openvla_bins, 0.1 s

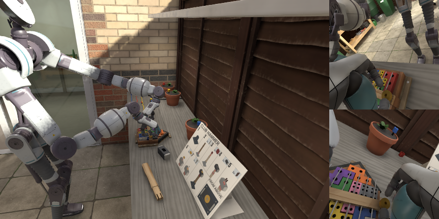R -96 190 1347, -2 90 43, 100 6 -8, 17, tips 24 32 134, 25 85 136, 8 54 93. L -126 105 1497, -1 91 42, 56 -34 75, 17, tips 24 -32 133, 25 -84 135, 9 -54 93. Base. Camera 1571, 2 -91 -42

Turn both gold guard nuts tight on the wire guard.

128 128 128 128 128 128 37 128 128 128 128 128 128 128 128 128 128 130 129 128 128 128 36 128 128 128 128 128 128 128 128 128 128 128 128
